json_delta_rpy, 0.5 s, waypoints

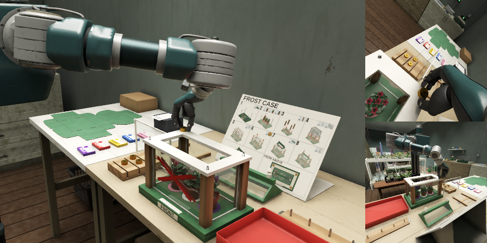R 535 -36 212, 1 0 -100, -13 99 0, 26, tips 15 27 124, 24 67 125, 6 68 125, -10 40 66, -21 39 59. Base. Camera -129 -849 565, 60 74 -30, 78 -63 1

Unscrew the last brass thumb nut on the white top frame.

{"arm": {"rotation": {"roll": -0.1, "pitch": -0.2, "yaw": 0.1}, "grip": 0.06, "thumb": {"thumb_x": 0.5, "thumb_y": 9.0, "thumb_z": -1.2}, "index": {"index_x": -0.8, "index_y": -4.8, "index_z": -0.2}, "middle": {"middle_x": 0.0, "middle_y": -6.1, "middle_z": -0.2}, "ring": {"ring_x": 0.0, "ring_y": 0.0, "ring_z": -1.5}, "little": {"little_x": 0.8, "little_y": 0.0, "little_z": -1.3}}, "base": {"forward": -0.2, "left": -0.8, "turn_left": 0.0}}
